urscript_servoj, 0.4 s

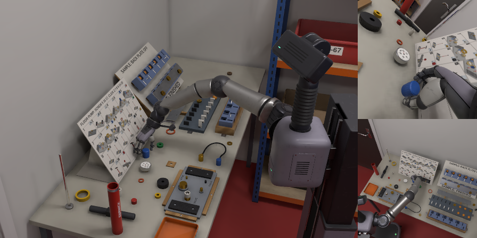R joints 107 41 20 56 8 -39 -82, 601 -329 31, 0 0 -100, 78 63 0, 45, tips 13 10 105, 20 68 106, 5 68 105, -8 33 56. Torso joints 702. Base. Camera 400 1149 1126, 3 -85 -53, -100 -4 0
servoj([1.8706, 0.7111, 0.3477, 0.9734, 0.1442, -0.6892, -1.4347])
rq_move(113)
set_thumb([0.013, 0.010, 0.105])
set_index([0.020, 0.068, 0.106])
set_middle([0.005, 0.068, 0.105])
set_ring([-0.008, 0.033, 0.056])
set_torso([0.702])
set_base([0.000, 0.000, 0.0000])

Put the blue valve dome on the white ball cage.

rq_move(155)
set_thumb([0.013, 0.017, 0.105])
set_index([0.020, 0.059, 0.106])
set_middle([0.005, 0.060, 0.105])
set_ring([-0.008, 0.034, 0.056])
set_base([0.000, 0.000, 0.0002])
